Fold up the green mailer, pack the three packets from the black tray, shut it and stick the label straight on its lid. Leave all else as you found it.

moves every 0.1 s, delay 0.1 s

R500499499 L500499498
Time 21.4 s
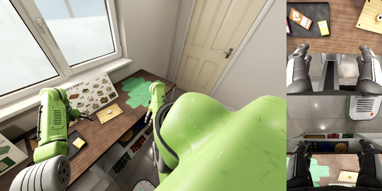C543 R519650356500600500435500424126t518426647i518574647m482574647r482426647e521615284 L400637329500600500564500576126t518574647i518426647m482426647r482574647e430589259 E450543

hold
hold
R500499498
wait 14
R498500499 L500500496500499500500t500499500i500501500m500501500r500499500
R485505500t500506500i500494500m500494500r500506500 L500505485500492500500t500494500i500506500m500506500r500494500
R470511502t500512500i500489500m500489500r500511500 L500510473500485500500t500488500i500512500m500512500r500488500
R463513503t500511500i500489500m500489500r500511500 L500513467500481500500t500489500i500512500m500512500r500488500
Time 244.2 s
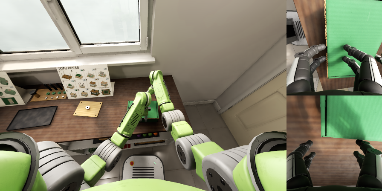C554 R521679373500600500401500490113t518436647i518564647m482564647r482436647e536620297 L499676330500600507500493600052t519535646i518466647m482466646r482534646e460628260 E500554

hold
L500504499m500498500r500506501
Lt500501500r500506501
hold
Lr500507501
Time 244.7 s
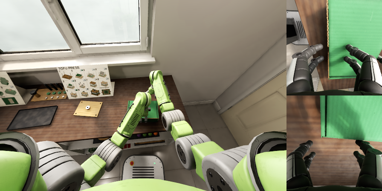C554 R521679373500600500400500490112t518436647i518564647m482564647r482436647e537620298 L499676330501600507500493600058t519537646i518462647m482462647r482536646e460628260 E500554

hold
R500496499t500502500i500498500m500498500r500502500 L500502499t500498500i500503500m500503500r500501501
R500479498500499500500t500505500i500496500m500496500r500504500 L500492499t500492500i500508500m500508500r500493501
R501462497500496500500i500496500 L500480499t500488500i500512500m500512500r500489501
R502461492501491500500i500496500m500496500r500504500 L500471500499500500500t500488500i500512500m500512500r500488500
R503471487502486499500t500502500i500496500m500496500r500504500 L498471498500500500500t500488500i500512500m500512500r500488500
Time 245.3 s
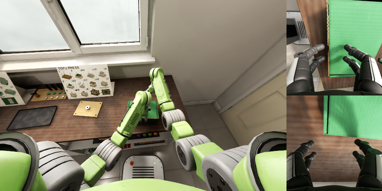C554 R521671372500600500401500488105t518440647i518561647m482561647r482439647e536619297 L499672329500600506500494600046t519530647i518469647m482469647r482531647e460626260 E500554

R504481484501483499500i500496500m500496500r500504500 L492480496507500500500t500496499i500507499m500506499r500493499
R504487485501482499500t500502500i500496500m500496500r500504500 L486489495514500500500t500487496i500519494m500519494r500480494
R504492485501482498500t500503500i500496500m500496500r500504500 L480493495518500500500t500497500i500503500m500503500r500497500
R503493486502482498500i500496500m500496500r500504500 L478493495518500500500t500496500i500506499m500506499r500495499
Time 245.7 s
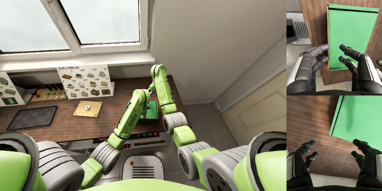C554 R523662367501600503406502465098t518442647i518556647m482557647r482443647e537618292 L496664329501599516500484599021t519519645i518482645m482481645r482518645e457625256 E500554

R503493486502483499500t500503500i500496500m500496500r500504500 L476493494518500501500t500490497i500514495m500513495r500487495
R504493486501483499500t500503500i500495500m500496500r500504500 L475493494518500501500t500502501i500497501m500497501r500503501
R505493486501483499500t500503500i500495500m500496500r500504500 L475493494518500500500m500494503r500506503
R504494486501482499500t500504500i500495500m500496500r500504500e504490483 L477493494517500500500i500489504e487505478
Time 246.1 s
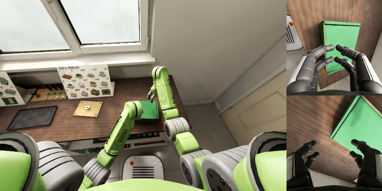C554 R525658361501600507421505440089t518446647i518551647m482551647r482449647e539620284 L484660327501590544500456590006t519513645i518490644m482490644r482510644e445631236 E500554

R504494485502482499500t500504500i500495500m500496500r500505500 L486496496511500500500
R504493485502483499500t500504500i500495500m500496500r500505500 L495498498505500500500
R504494486501483499500t500503500i500495500m500495500r500505500
R504494488501484499500t500503500i500495500m500495500r500505500
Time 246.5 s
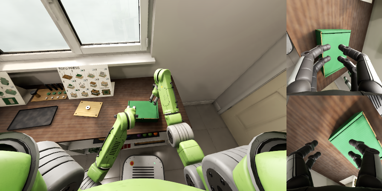C554 R526657356501600509437508423080t518450647i518546647m482548647r482453647e541618279 L479659327501583556500444583019t519518646i518483646m482483647r482517647e442634230 E500554

R503496492501490499500t500504500i500495500m500495500r500505500
Rt500504500i500495500m500495500r500505500
Rt500504500i500495500m500495500r500505500
Rt500504500i500495500m500495500r500505500
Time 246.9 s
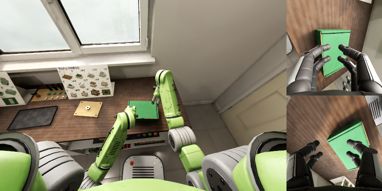C554 R527655353500599511449509414069t518455647i518540647m482541647r482459647e541618275 L479659327501583556500444583019t519518646i518482646m482483647r482517647e441634230 E500554

Rt500504500i500495500m500495500r500505500
Rt500505500i500495500m500495500r500505500
Rt500505500i500495500m500495500r500505500 B500502500
Rt500505500i500495500m500495500r500505500 B500506501
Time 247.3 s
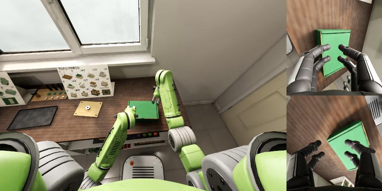C554 R527655353500599511449509414059t518459647i518535647m482536647r482464647e541618275 L479659327501583556500444583019t519518646i518482646m482483647r482518647e442634230 E500554

Rt500505500i500495500m500495500r500505500 B500511502
Rt500505500i500495500m500495500r500505500 B499516503
Rt500506500i500495500m500495500r500505500 B499521503
Rt500506500i500495500m500495500r500506500 B499526504
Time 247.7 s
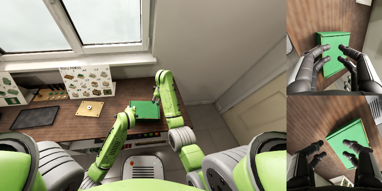C554 R526655353500599511449509414048t518466647i518529647m482531647r482470647e540618275 L479659327500583556501444583019t519518646i518482646m482483647r482518647e440634230 E500554

Rt500506500i500495500m500494500r500505500 B500531505
Rt500506500i500495500m500494500r500505500 B499535506
Rt500506500i500495500m500494500r500506500 B499539506
Rt500506500i500495500m500494500r500506500 B498543506
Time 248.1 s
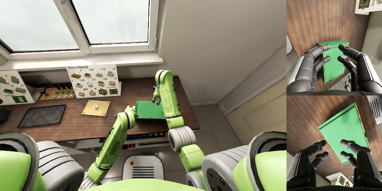C554 R527655353500599511449509414035t518473647i518524647m482525647r482476647e541618275 L479659327500583556501444583019t519518646i518482646m482483647r482518647e441634230 E500554

Rt500506500i500495500m500494500r500506500 B499547507
Rt500506500i500495500m500494500r500506500 B498550508
Rt500506500i500495500m500494500r500506500 B498553509
Rt500506500i500495500m500494500r500506500 B498556509
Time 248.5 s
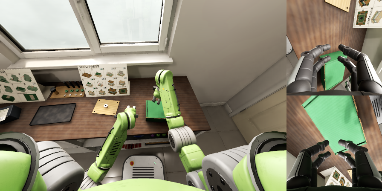C554 R527655353500599511449509414021t518481647i518518647m482518647r482482647e541618275 L479659327500583556501444583019t519518646i518482646m482483647r482518647e441634230 E500554

Rt500506500i500494500m500494500r500506500 B498559509
Rt500506500i500494500m500494500r500506500 B498562510
Rt500506500i500494500m500494500r500506500 B498564510
Rt500506500i500494500m500494500r500506500 B498566511
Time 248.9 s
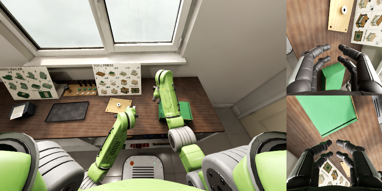C554 R527655353500599511449509414008t518488647i518512647m482511647r482489647e541618275 L479659327500583556501444583019t519518646i518482646m482483647r482518647e441634230 E500554

Rt500506500i500494500m500495500r500505500 B497568511
Rt500505498i500492497m500492497r500508497 B497569511
Rt500513493i500481490m500480490r500520490 B498570511
Rt500508496i500488494m500487494r500512494 B498570511
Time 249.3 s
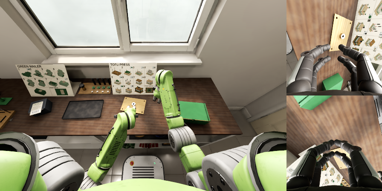C554 R527655353500599511449509414000t518494647i518506647m482506647r482494647e537618275 L479659327501583556500444583019t519518646i518482646m482483647r482518647e438634230 E500554

Rt500504498i500494497m500493497r500507497 B498570511
Ri500495498m500494497r500506497 B497570511
Rt500503498 B497569511
Rm500494497r500506497 B497568511
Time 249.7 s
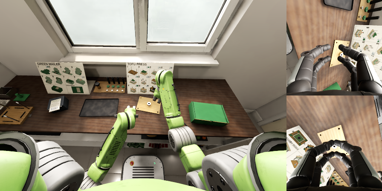C554 R527655353500599511449509414000t518494647i518506647m482506647r482494647e541618275 L479659327501583555500445583019t519518646i518482646m482483647r482518647e442634230 E500554

Ri500495498 B498567511
B498566511
B498564510
Rr500505498 B498562509
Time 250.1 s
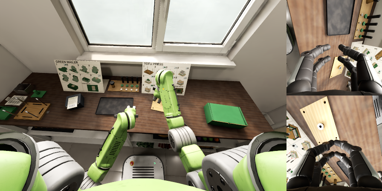C554 R527655353500599511449509414000t518494646i518506647m482506647r482494647e538618275 L479659327501583556500444583019t519518646i518482646m482483647r482518647e438634230 E500554

Rt500503499m500495498 B498559509
B498556509
Ri500496498 B498553509
Rr500505497 B498549508
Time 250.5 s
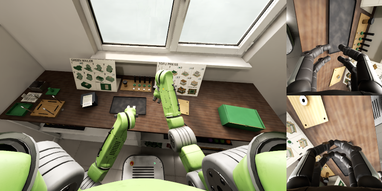C554 R527655353501599511449509414000t518493646i518506647m482506647r482494647e542618275 L479659327501583556500444583019t519518646i518482646m482483647r482518647e442634230 E500554

B499546507
B499542507
B499538506
Rm500496497r500504498 B499534505
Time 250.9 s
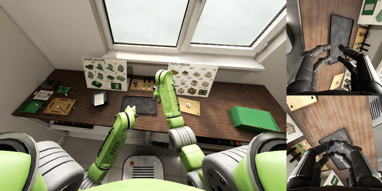C554 R527655353500599511449509414000t518493646i518506646m482506647r482494646e542618275 L479659327501583556500444583019t519518646i518482646m482483647r482518647e442634230 E500554

B499530505
B499525504
Rm500496498 B499520503
B500515502
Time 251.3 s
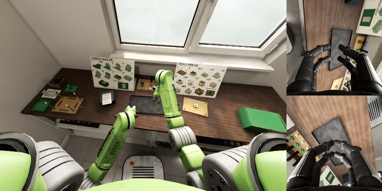C554 R527655353501599511449509414000t518494646i518506646m482506646r482494646e542618275 L480659327501583556500444583019t519518646i518482646m482483647r482518647e442634230 E500554

Rt500502498 B500510502
B500505501
hold
hold
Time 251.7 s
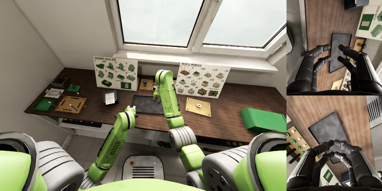C554 R527655353500599511449509414000t518493646i518506646m482506646r482494646e542618275 L480659327501583556500444583019t519518646i518482646m482483647r482518647e442634230 E500554

L489503501506496502500
L477507503512491505500
L471509503515489506500
L471510503515490506500
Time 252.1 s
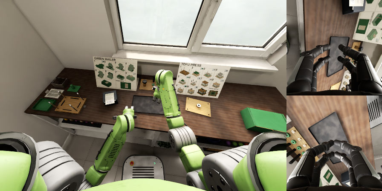C554 R527655353500599511449509414000t518493646i518506646m482506646r482494646e541618275 L474660328494578562497438578019t519518646i518482646m482483647r482518647e439634226 E500554

L471509504515490506500
Rm500496498r500503498 L472509505515489506500
L472510505515489506500
L472510506515489506500
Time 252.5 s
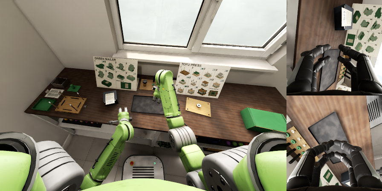C554 R527655353500599511449509414000t518493646i518506646m482506646r482494646e542618275 L462664331478562575492422562019t519518646i518482646m482483647r482518647e434635219 E500554

Rm500497499 L470511508515489506500
L469513511514489506500
L468517519513491505500
Ri500497499 L467520527511492504500
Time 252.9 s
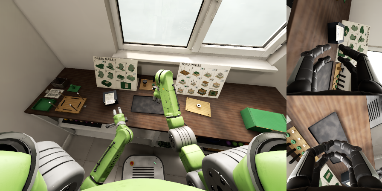C554 R527655353500599511449509414000t518493646i518506646m482506646r482493646e542618275 L447670336459541582491409541019t519518646i518482646m482483647r482518647e436638218 E500554

L470522533
L476521535502498501500
L486513523
L495504508
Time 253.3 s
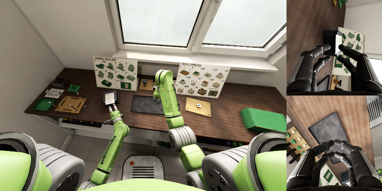C554 R527655353500599511449509414000t518493646i518506646m482506646r482493646e541618275 L435678350453533582492406533019t519518646i518482646m482483647r482518647e445642226 E500554

L499500500
hold
hold
hold
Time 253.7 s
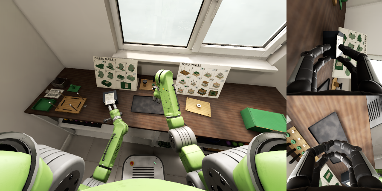C554 R527655353500599511449509414000t518493646i518506646m482506646r482493646e541618275 L434679350453533582492406533019t519518646i518482646m482483647r482518647e445642226 E500554

L500499500
L500499500
hold
hold
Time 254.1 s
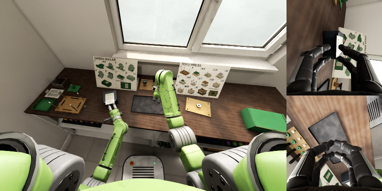C554 R527655353500599511449509414000t518493646i518506646m482506646r482493646e541618275 L434679351453533582492406533019t519518646i518482646m482483647r482518647e445642226 E500554

L493499511
L487500523
L488500523
L492500515
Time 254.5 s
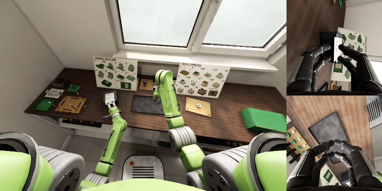C554 R527655353500599511449509414000t518493646i518506646m482506646r482493646e541618275 L431679357453533582492406533019t519518646i518482646m482483647r482518647e447643230 E500554

L496500506
hold
hold
hold
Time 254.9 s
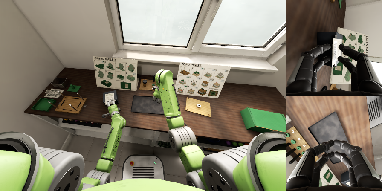C554 R527655353500599511449509414000t518493646i518506646m482506646r482493646e541618275 L429679359453533582492406533019t519518646i518482646m482483647r482518647e448643233 E500554

L500499500
hold
hold
hold
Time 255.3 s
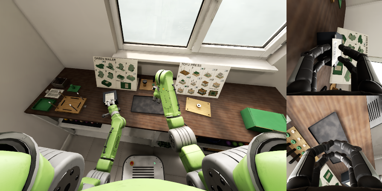C554 R527655353500599511449509414000t518493646i518506646m482506646r482493646e541618275 L429679360453533582492406533019t519518646i518482646m482483647r482518647e448643233 E500554

hold
Ri500497498
hold
Rr500504499
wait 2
Rm500496498
Lm500501500r500499500
Lt500495500i500504500m500505500r500494500
hold
Lt500495500i500504500m500506500r500494500
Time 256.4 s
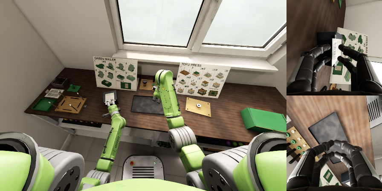C554 R527655353500599511449509414000t518493646i518506646m482506646r482494646e541618275 L429679360453533582492406533018t519517647i518483646m482484647r482516647e448643233 E500554

Lt500495500i500504500m500506500r500494500
Lt500495500i500504500m500506500r500494500
Lt500495500i500504500m500506499r500494499
Lt500495500i500505500m500505499r500495499
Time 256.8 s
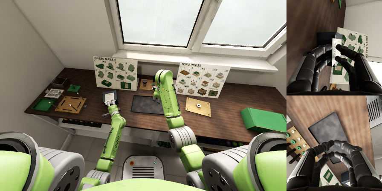C554 R527655353500599511449509414000t518493646i518506646m482506646r482494646e541618275 L429679360453533582492406533006t519510647i518488646m482491647r482509647e448643233 E500554

Lt500495500i500505500r500499499
Li500505500m500504500
Lt500498499i500504498m500504498r500494498
L501495498t500495497i500508496m500509496r500488495
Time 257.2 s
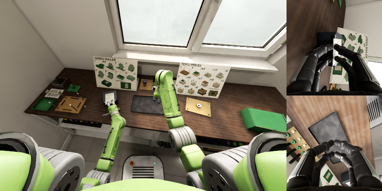C554 R527655353500599511449509414000t518493646i518506646m482506646r482494646e541618275 L429679360453533582492406533000t519505647i518491647m482493647r482509647e448643233 E500554

L501488497t500494496i500509495m500510495r500487494
Rm500497499 L502483495r500489495
L502481494
L503476491i500507497
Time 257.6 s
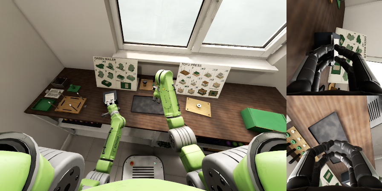C554 R527655353500599511449509414000t518493646i518506646m482506646r482494646e542618274 L430675359453533582492406533000t519505646i518493646m482494646r482506646e448642231 E500554

L506469485
L512468478
L518476471
L526485471500501500500
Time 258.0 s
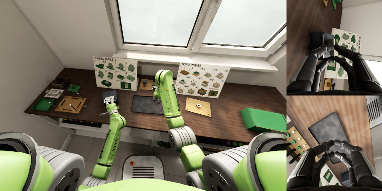C554 R527655353500599511449509414000t518493646i518506646m482507646r482494646e541618275 L432663353453533582492406533000t519505646i518493646m482494646r482506646e446640226 E500554

L534490477501502500500
R499499501500497500500 L540494485501503501500
R498498503501493499500 L544498492500504501500
R497497505502491499500 L545500497500504500500
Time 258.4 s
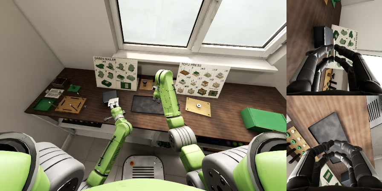C554 R527655354500599511452509413000t518493646i518506646m482507646r482494646e541617276 L448659343456533584493406533000t519505646i518493646m482494646r482506646e438639225 E500554

R496497505502490499500 L545500498500504500500
R496497505501490499500 L546499498500504500500
R496497504501490498500 L546499497500505500500
R497496504502490498500 L545499497500505499500
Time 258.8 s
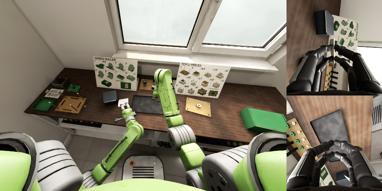C554 R525654356500599512463512408000t518493646i518506646m482507646r482494646e541617276 L465659342460533586495406534000t519505646i518493646m482494646r482506646e439640231 E500554

R497496505502490499500 L545499498500505499500
R496497505501490499500 L545499498500505500500
R496497505501490499500 L545500498500505500500
R497497505502491499500 L544500498500504500500
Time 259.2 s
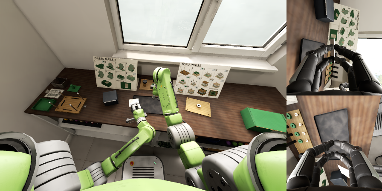C554 R524653358501599514478514403000t518493646i518506646m482507646r482494646e540615278 L485658341466533588497406534000t519505646i518493646m482494646r482506646e445641239 E500554

R497497504502491499500 L544499498500504500500
R496497504502490499500 L544499497499505500500
R496496505502490499500 L544499497499505500500
R497497503501493499500 L533499498500504499500
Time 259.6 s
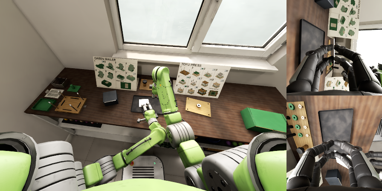C554 R522652361500599517492517402000t518493646i518506646m482507646r482494646e539615279 L504658341471533590500406534000t519505646i518493646m482494646r482506646e455641246 E500554

L515499499500502499500m500511495
R499499499500499500500
hold
hold
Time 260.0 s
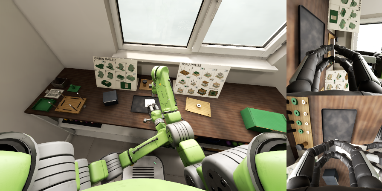C554 R521651362500598517499517402000t518493646i518506646m482507646r482494646e538614280 L513658340475533591500406534000t519505646i518493646m482494646r482506646e460641248 E500554

hold
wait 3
R499499499
R498499499 L499500498
hold
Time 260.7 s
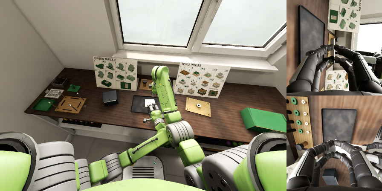C554 R521651362500598517499517402000t518493646i518506646m482507646r482494646e539614280 L512658341475533591500406534000t519505646i518493646m482494646r482506646e460641248 E500554

L499499499
hold
hold
hold
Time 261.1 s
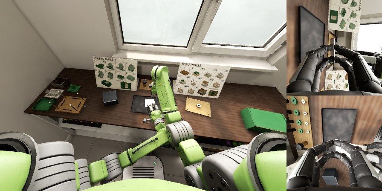C554 R521651362500598517499517402000t518493646i518506646m482507646r482494646e539614280 L512658340475533591500406534000t519505646i518493646m482494646r482506646e460641248 E500554

hold
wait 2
Re500495499 Le500501500
Re500491498 Le500502500
hold
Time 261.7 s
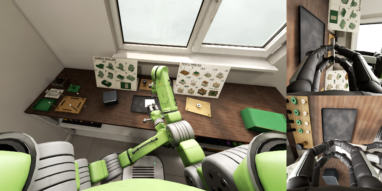C554 R521651362500598517499517402000t518493646i518506646m482507646r482494646e539614280 L512658340475533591500406534000t519505646i518493646m482494646r482506646e460641248 E500554

hold
Lt500495498i500506498m500512494
hold
hold
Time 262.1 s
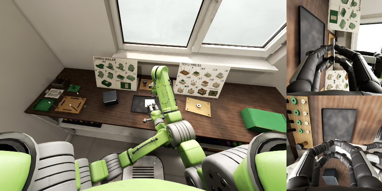C554 R521651362500599517499517401000t518493646i518506646m482507646r482494646e539612279 L512658340475533591500406534000t519505646i518492646m482494646r482506646e460641248 E500554

hold
B500497500
B500493499
B500487498
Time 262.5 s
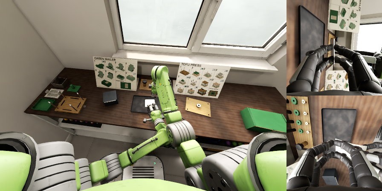C554 R521651362500599517499517402000t518493646i518506646m482507646r482494646e539612279 L513658340475533591500406534000t519505646i518492646m482495646r482506646e460641248 E500554

B500482496
B500477496
B500472495
B500467494
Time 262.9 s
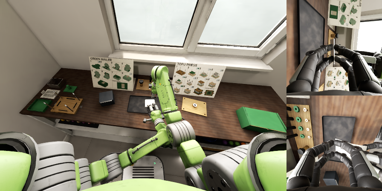C554 R521651362500599517499517402000t518493646i518506646m482507646r482494646e539612279 L513658340475533591500406534000t519505646i518492646m482495646r482506646e460641248 E500554

B500463493
B500460493
B500456493
B500451492
